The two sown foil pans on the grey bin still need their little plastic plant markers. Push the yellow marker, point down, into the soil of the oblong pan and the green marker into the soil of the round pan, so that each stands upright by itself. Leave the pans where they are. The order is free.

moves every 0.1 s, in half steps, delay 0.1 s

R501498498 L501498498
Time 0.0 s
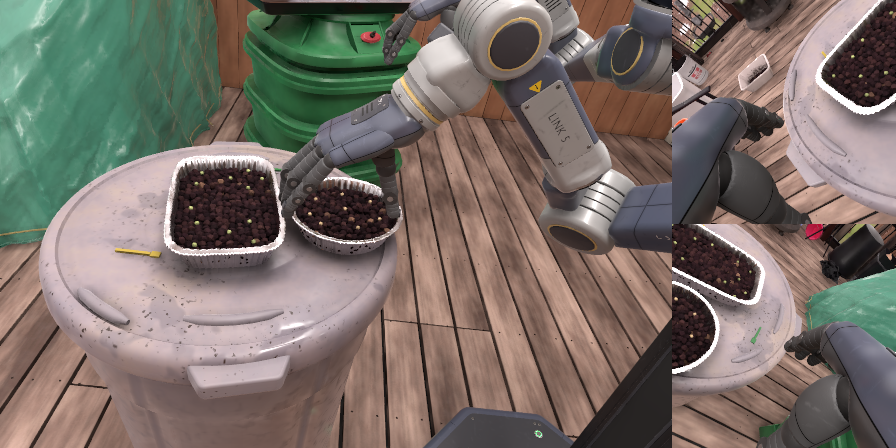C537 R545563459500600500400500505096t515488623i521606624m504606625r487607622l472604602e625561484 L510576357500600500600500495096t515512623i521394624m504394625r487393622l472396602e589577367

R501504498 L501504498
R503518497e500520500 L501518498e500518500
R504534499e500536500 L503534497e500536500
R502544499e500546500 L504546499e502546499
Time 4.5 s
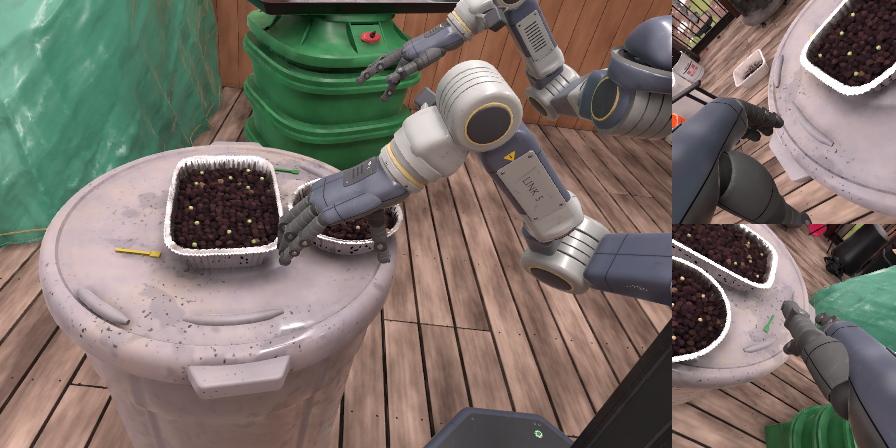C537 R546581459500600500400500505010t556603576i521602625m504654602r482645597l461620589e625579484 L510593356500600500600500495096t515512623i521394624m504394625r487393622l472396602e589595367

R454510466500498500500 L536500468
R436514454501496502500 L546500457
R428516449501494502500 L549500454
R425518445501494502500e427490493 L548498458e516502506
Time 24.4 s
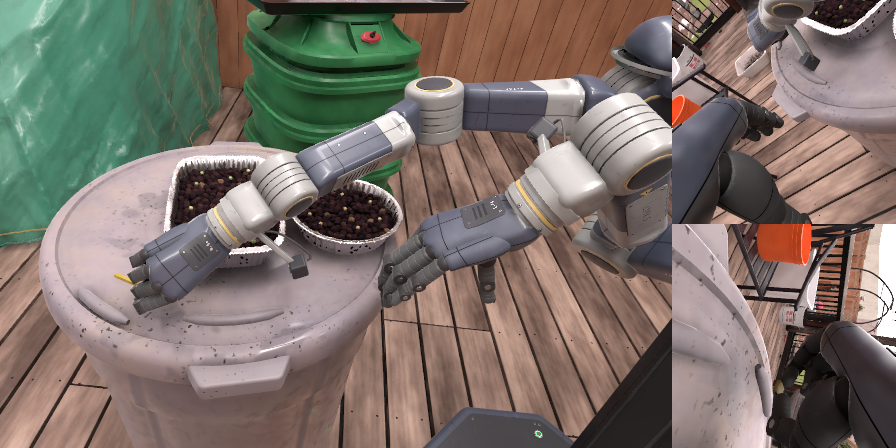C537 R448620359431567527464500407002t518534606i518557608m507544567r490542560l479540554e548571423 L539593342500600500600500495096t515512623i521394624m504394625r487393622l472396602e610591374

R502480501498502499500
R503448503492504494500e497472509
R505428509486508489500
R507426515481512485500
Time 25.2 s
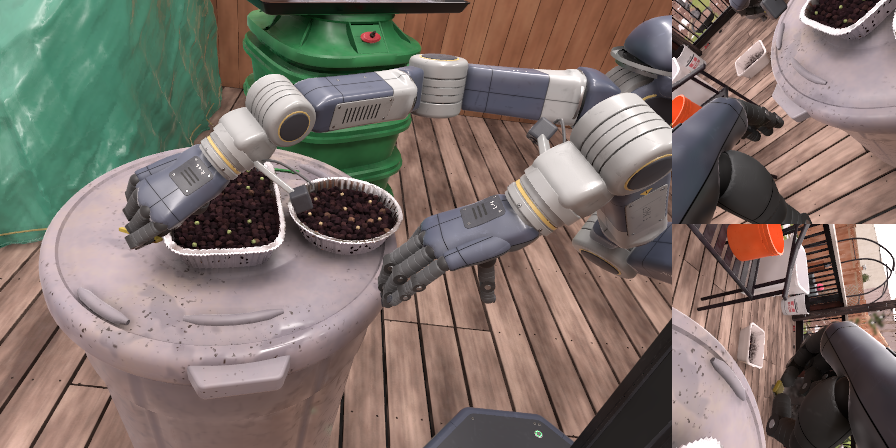C537 R450598365449584517449486415002t518534606i518557608m507544567r490542560l479540554e547562429 L539593342500600500600500495096t515512623i521394624m504394625r487393622l472396602e610591374

R509458531475516480500e504486520
R510462533475516480500e507486523
R508466535475516480500e506492521
R510470534473514479500e506496521
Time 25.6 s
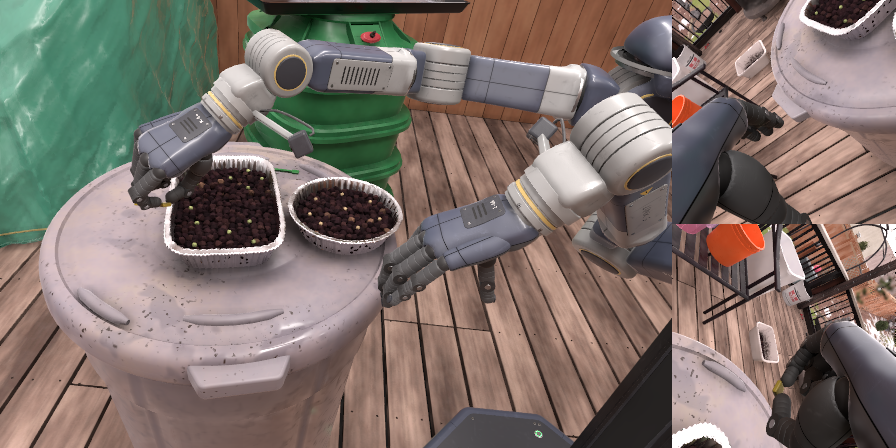C537 R452590372463593505437479426002t518534606i518557608m507544567r490542560l479540554e549559435 L539593343500600500600500495096t515512623i521394624m504394625r487393622l472396602e610591374

R509474537475514478500
R510474539475516480500
R512478538475516480500
R512482538475516480500
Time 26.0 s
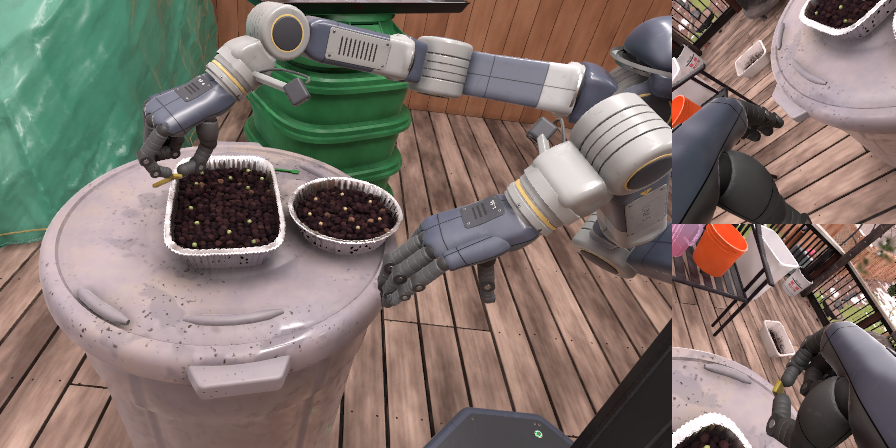C537 R455585380478597489425476438002t518534606i518557608m507544567r490542560l479540554e551559440 L539593343500600500600500495096t515512623i521394624m504394625r487393622l472396602e610591374

R510484541475516480500
R511488543475516480500
R513492544475514478500
R513494544475514478500
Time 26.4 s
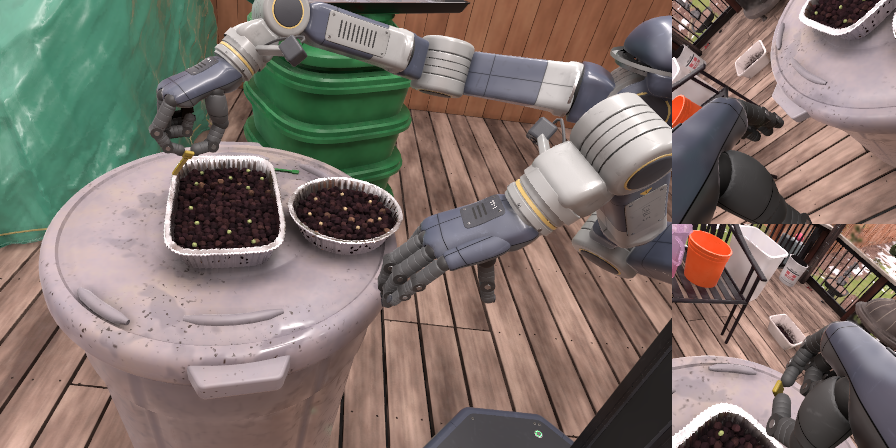C537 R458582389490596472415477452002t518534606i518557608m507544567r490542560l479540554e553561445 L539593343500600500600500495096t515512623i521394624m504394625r487393622l472396602e610591374

R511498545475516480500e514506525
R511502545475516480500i501497499m500500501l500500501
R513508548475516480500
R514516548475516478500
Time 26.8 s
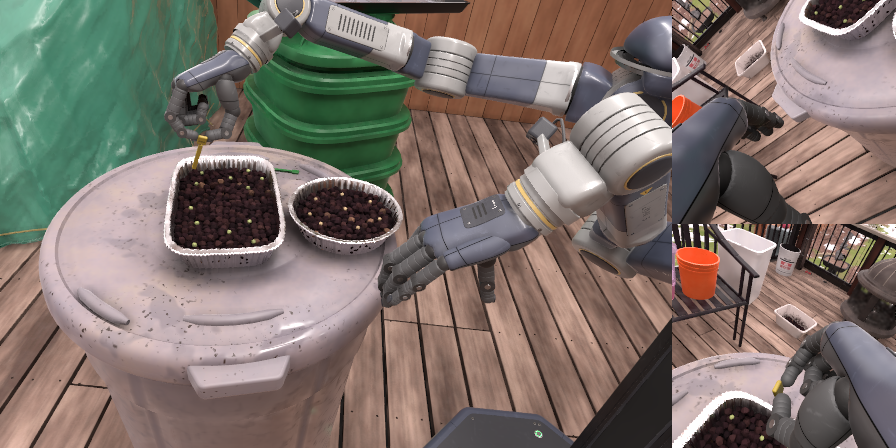C537 R460583399500589454407483467001t518534606i519557608m507544568r490542560l479540555e556564451 L539593343500600500600500495096t515512623i521394624m504394625r487393622l472396602e610591374

R514526546475516478500
R513534542475514480500
R512546538475514480500
R510556533477514480500
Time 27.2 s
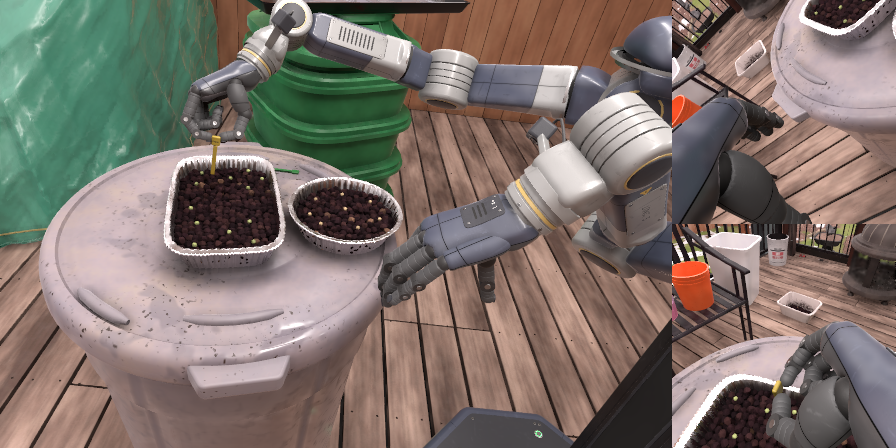C537 R463590408507578437402493481002t518534606i519557608m507544568r490542560l479540555e560571455 L539593343500600500600500495096t515512623i521394624m504394625r487393622l472396602e610591374

R508558520481512485500
R505554509489508491500e508526500
R503542503
R502528501500502500500
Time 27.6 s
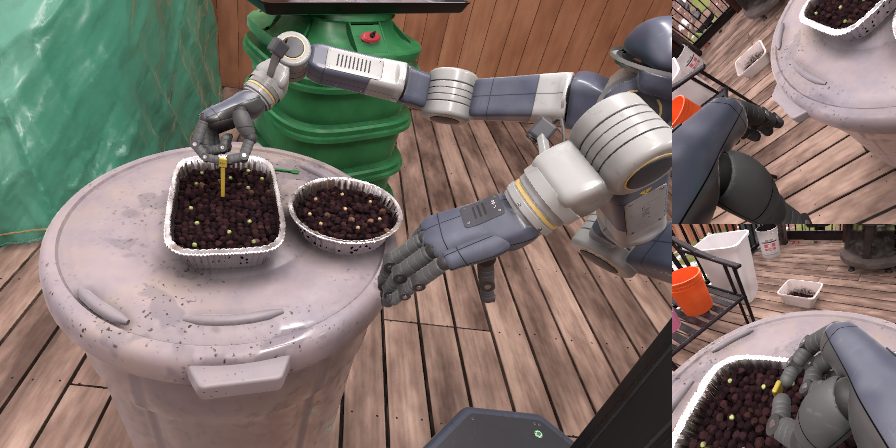C537 R464602412509570430401499487002t518534606i519557608m507544568r490542560l479540555e562577455 L539593343500600500600500495096t515512623i521394624m504394625r487393622l472396602e610591374

R503522497
R503522497500500500500
R501520498
R502520499
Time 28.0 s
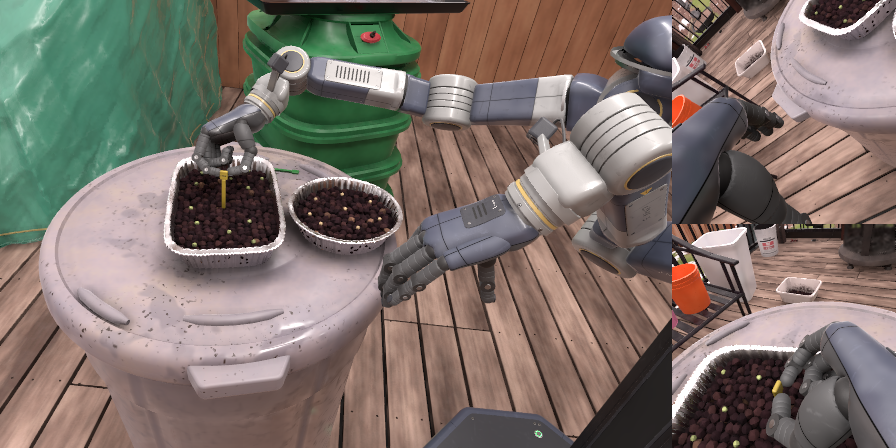C537 R464607412508570429401499488002t518534606i519557608m507544568r490542560l479540555e563580454 L539593343500600500600500495096t515512623i521394624m504394625r487393622l472396602e610591374

R504522499
R503522497
R501520498
R501522498
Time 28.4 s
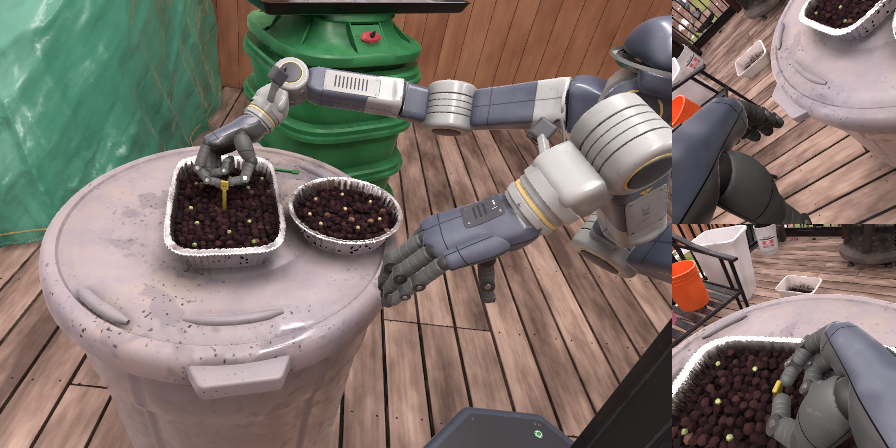C537 R464612412508570429401499488002t518534606i519557608m507544568r490542560l479540555e563583453 L539593343500600500600500495096t515512623i521394624m504394625r487393622l472396602e610591374

R503516497
hold
R502496499
R502492499
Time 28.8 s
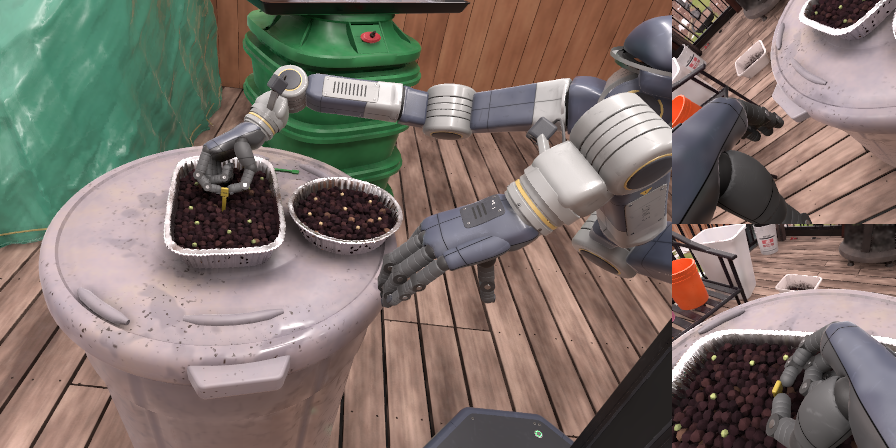C537 R464614412508570429401499488002t518534606i519557608m507544568r490542560l479540555e563583453 L539593343500600500600500495096t515512623i521394624m504394625r487393622l472396602e610591374

R501492498
hold
hold
hold
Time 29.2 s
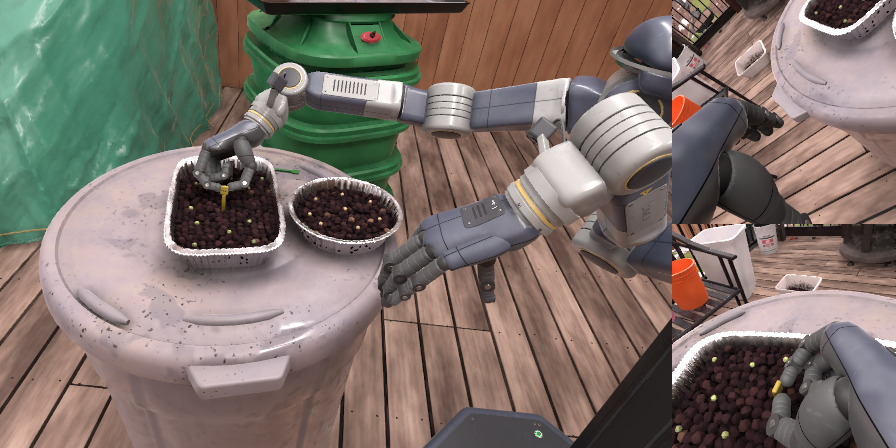C537 R464613412508570429401499488002t518534606i519557608m507544568r490542560l479540555e563583453 L539593343500600500600500495096t515512623i521394624m504394625r487393622l472396602e610591374

hold
R503498497
hold
R503498497
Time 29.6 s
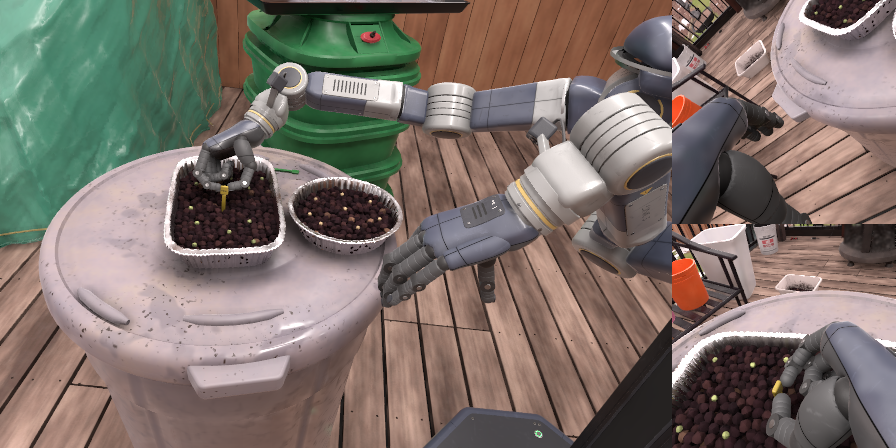C537 R464613412508570429401499488002t518534606i519557608m507544568r490542560l479540555e563583453 L539593343500600500600500495096t515512623i521394624m504394625r487393622l472396602e610591374

hold
hold
hold
hold
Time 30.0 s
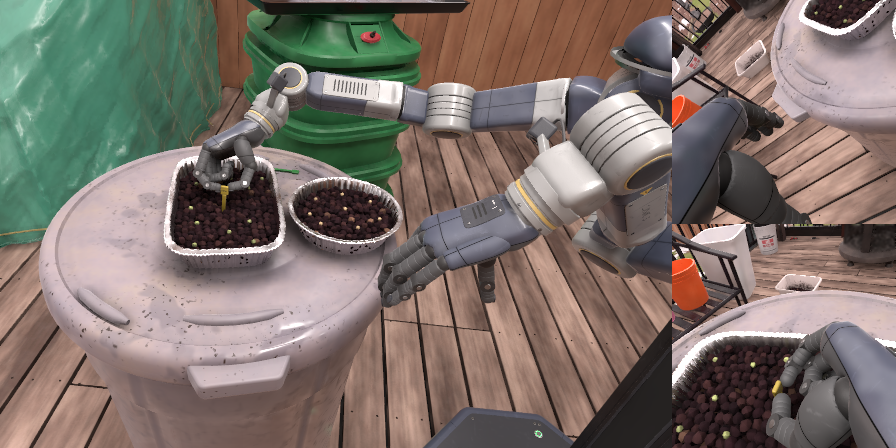C537 R464613411508570429401499488002t518534606i519557608m507544568r490542560l479540555e563583453 L539593343500600500600500495096t515512623i521394624m504394625r487393622l472396602e610591374

hold
Rt500502500
Rt500501500i500499500
Rt500499500i500501500
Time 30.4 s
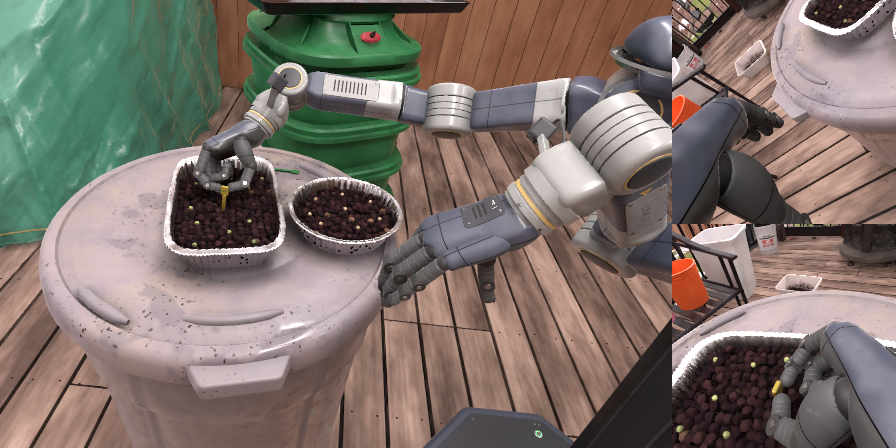C537 R464613411508570429401499488002t518534607i519556608m507544568r490542560l479540555e563583453 L539593343500600500600500495096t515512623i521394624m504394625r487393622l472396602e610591374

Rt500498499i500503500
Rt500496501i500504500
Rt500491500i499510500m500500502r500500502l500500502
Rt499488501i498515500m500500504
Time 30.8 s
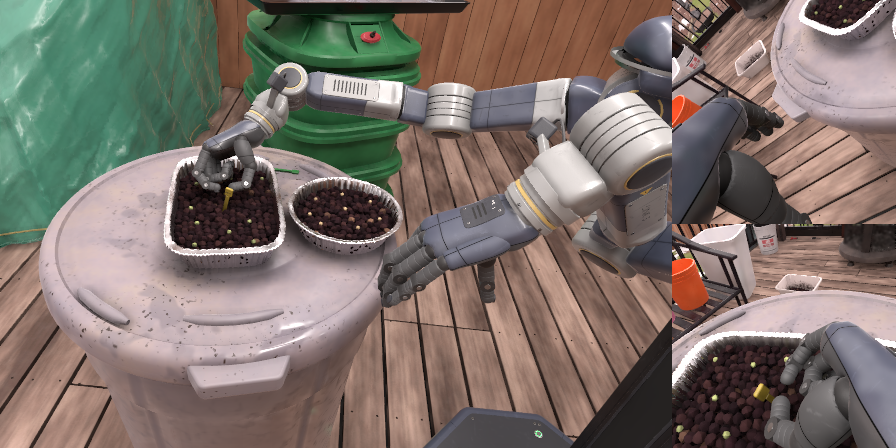C537 R464613411508570429401499488009t518529607i519561608m507544568r490542561l478540555e563583453 L539593343500600500600500495096t515512623i521394624m504394625r487393622l472396602e610591374

Rt499491500m500500505
Rt499495500r500500502l500500502
Rm500500502
Rt500500499r500500502
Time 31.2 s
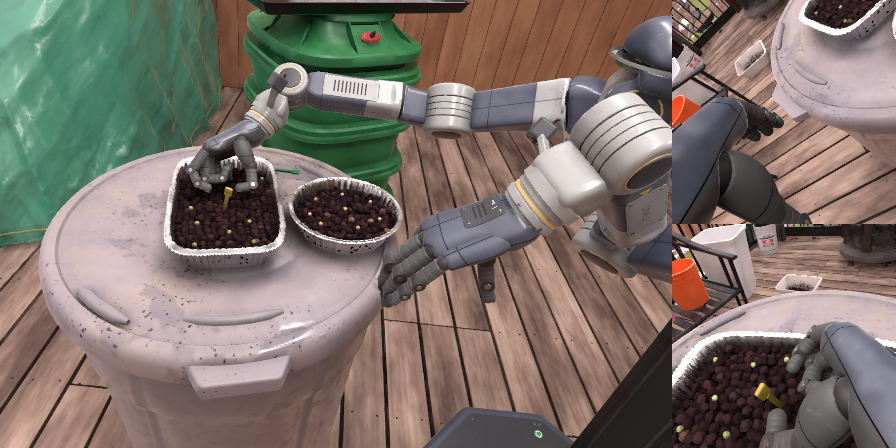C537 R464613411508570429401499488024t517520607i517574608m507544573r490542563l478540558e563583453 L539593343500600500600500495096t515512623i521394624m504394625r487393622l472396602e610591374

hold
Ri499500500m500500501r500499501l501499501
Rr500499501
hold
Rr500499501
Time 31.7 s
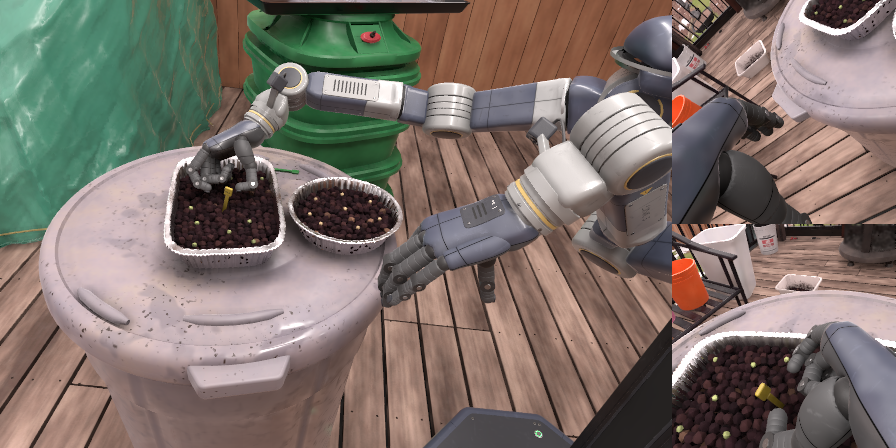C537 R464613411508570429401499488024t517520606i516574608m507544574r490541565l479539559e563583453 L539593343500600500600500495096t515512623i521394624m504394625r487393622l472396602e610591374

hold
hold
hold
hold
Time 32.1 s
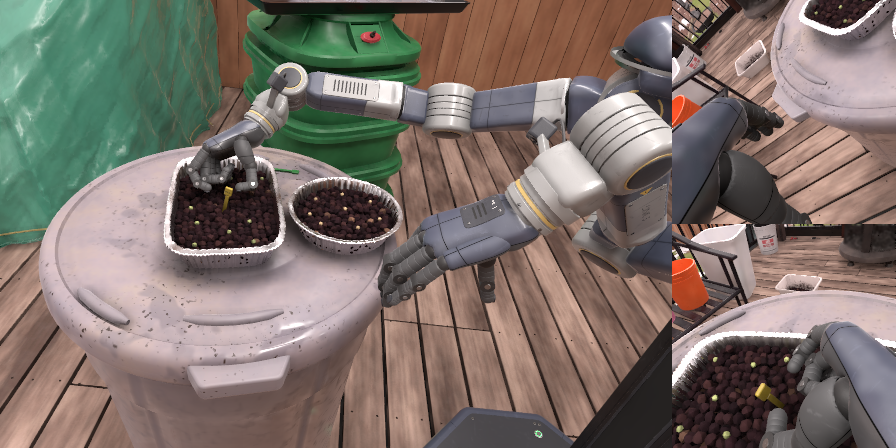C537 R464613411508570429401499488024t517520606i516574608m507544574r490540566l479539559e563583453 L539593343500600500600500495096t515512623i521394624m504394625r487393622l472396602e610591374

hold
hold
hold
hold
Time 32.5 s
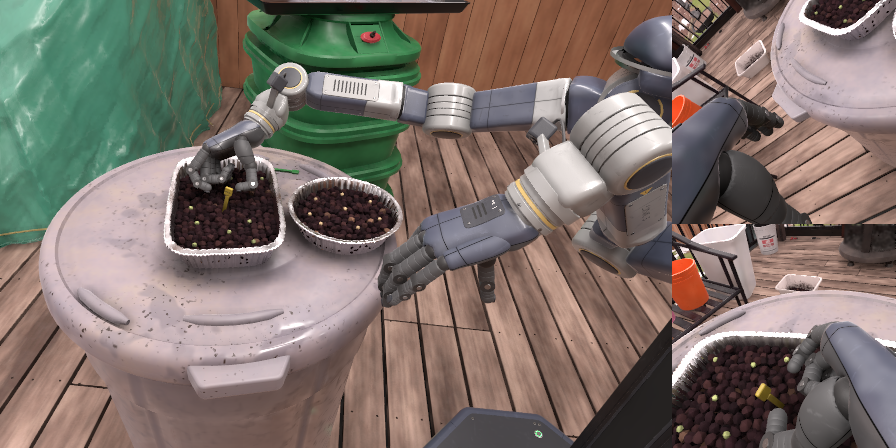C537 R464613411508570429401499488024t517520606i516574608m507544574r490540566l479539559e563583453 L539593343500600500600500495096t515512623i521394624m504394625r487393622l472396602e610591374

hold
hold
hold
hold
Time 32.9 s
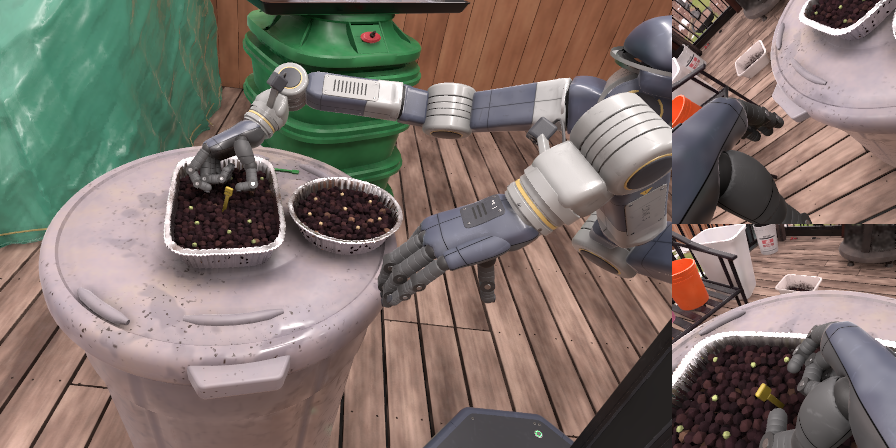C537 R464613411508570429401499488024t517520606i516574608m507544574r490540566l479539559e563583453 L539593343500600500600500495096t515512623i521394624m504394625r487393622l472396602e610591374

hold
hold
hold
hold
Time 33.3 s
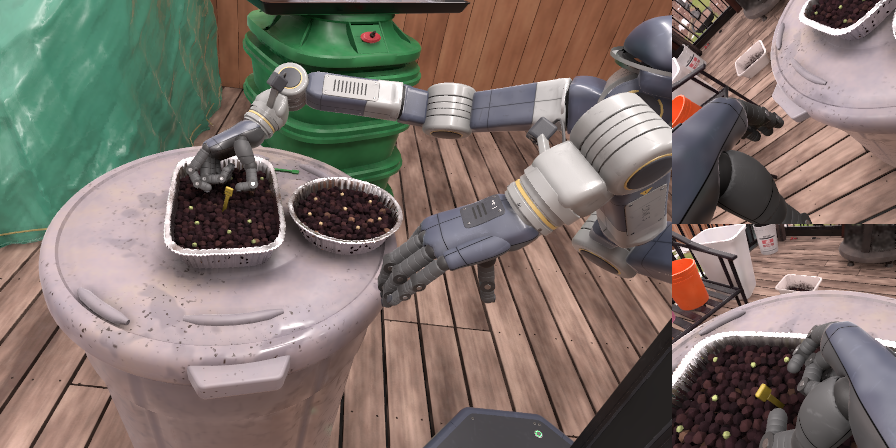C537 R464613411508570429401499488024t517520606i516574608m507544574r490540566l479539559e563583453 L539593343500600500600500495096t515512623i521394624m504394625r487393622l472396602e610591374

hold
hold
hold
hold
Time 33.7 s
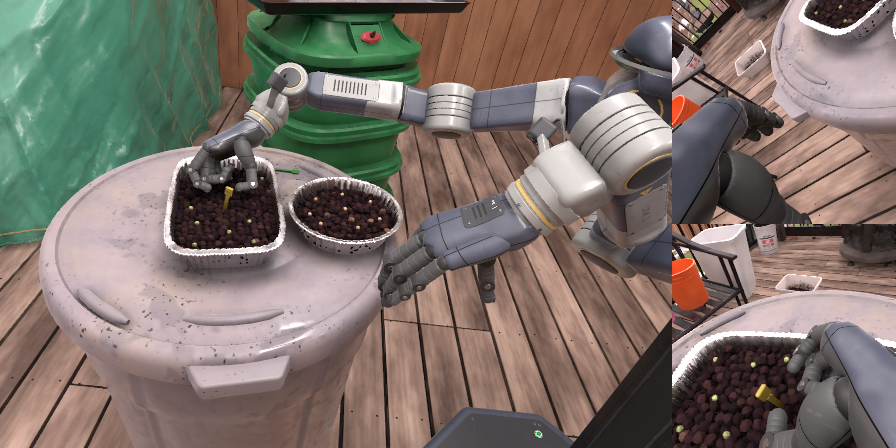C537 R464613411508570429401499488024t517520606i516574608m507544574r490540566l479539559e563583453 L539593343500600500600500495096t515512623i521394624m504394625r487393622l472396602e610591374

hold
hold
hold
hold
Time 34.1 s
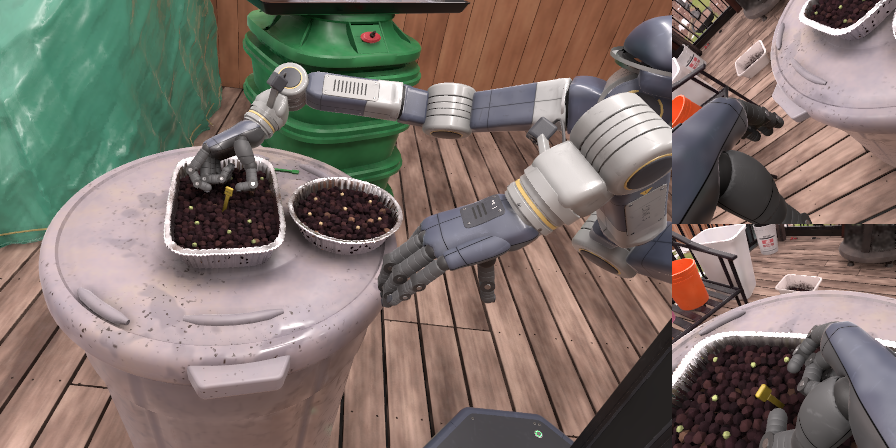C537 R464613411508570429401499488024t517520606i516574608m507544574r490540566l479539559e563583453 L539593343500600500600500495096t515512623i521394624m504394625r487393622l472396602e610591374

hold
hold
hold
hold
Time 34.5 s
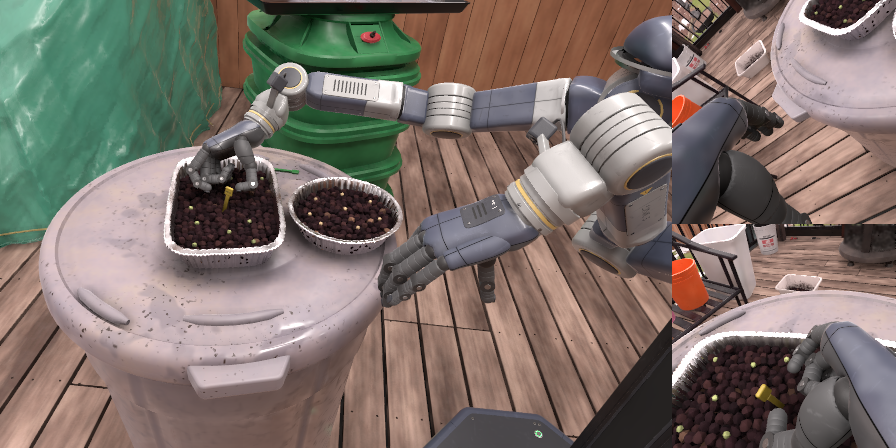C537 R464613411508570429401499488024t517520606i516574608m507544574r490540566l479539559e563583453 L539593343500600500600500495096t515512623i521394624m504394625r487393622l472396602e610591374

hold
hold
hold
hold
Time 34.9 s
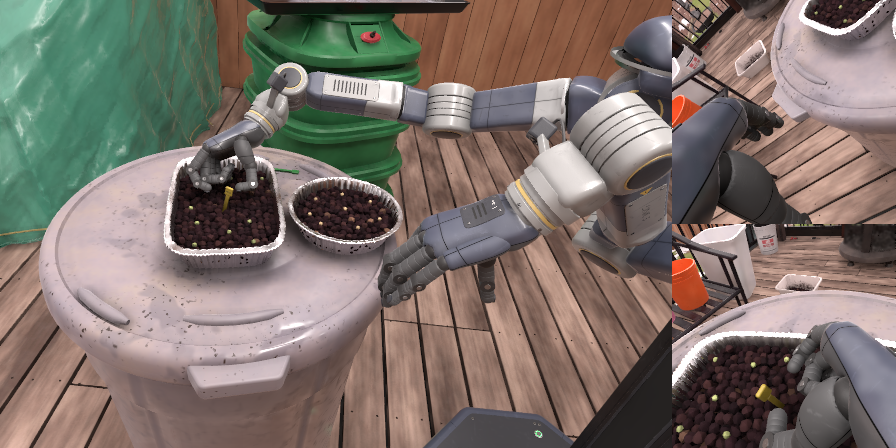C537 R464613411508570429401499488024t517520606i516574608m507544574r490540566l479539559e563583453 L539593343500600500600500495096t515512623i521394624m504394625r487393622l472396602e610591374

hold
hold
hold
hold
